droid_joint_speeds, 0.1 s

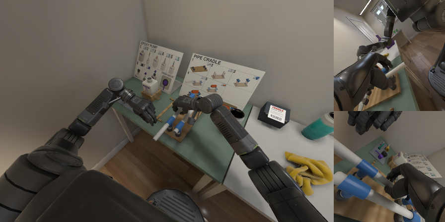R joints 54 0 -55 78 53 -57 -26, 503 174 100, 21 20 -96, 18 95 24, 14, tips 15 33 123, 23 62 125, 6 63 125, -10 43 56, -22 42 51. L joints 17 51 -5 98 120 -95 -78, 350 264 140, -4 -50 -87, 17 85 -50, 32, tips 15 -23 124, 24 -71 125, 6 -71 126, -10 -40 66, -21 -39 59. Torso joints 285. Base. Head 26 46. Camera 87 38 593, 59 30 -75, 43 -90 -2

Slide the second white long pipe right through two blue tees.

[0.04, -0.02, 0.02, -0.12, 0.06, 0.03, -0.10, 1.00, 0.000, 0.000, 0.000, 0.000, 0.000, 0.000, 0.000, 0.000, 0.000, 0.000, 0.000, 0.000, 0.000, 0.000, 0.000, 0.00, 0.00, 0.00, 0.00, 0.00, 0.00, 0.00, 0.66, 0.000, 0.000, 0.000, 0.000, 0.000, 0.000, 0.000, 0.000, 0.000, 0.000, 0.000, 0.000, 0.000, 0.000, 0.000, 0.000, 0.000, 0.000, 0.00, 0.00, 0.00]
